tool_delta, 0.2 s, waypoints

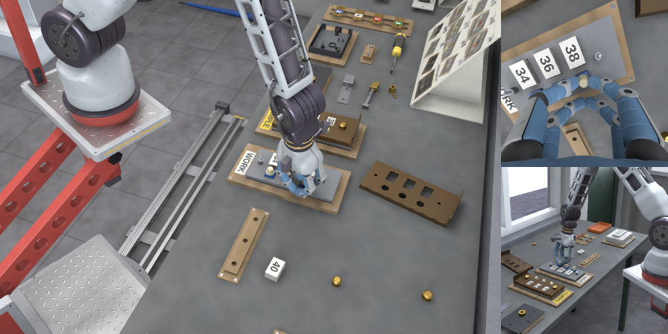R 119 787 697, 12 99 12, 75 -1 -66, 10, tips 18 -14 147, 18 12 146, -18 7 144, -18 -5 144. Base. Camera 830, 1 72 69, 100 -1 0

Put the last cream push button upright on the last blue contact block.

R499499503500500500501t500499500i500501500m500500500r500499500 B500500500
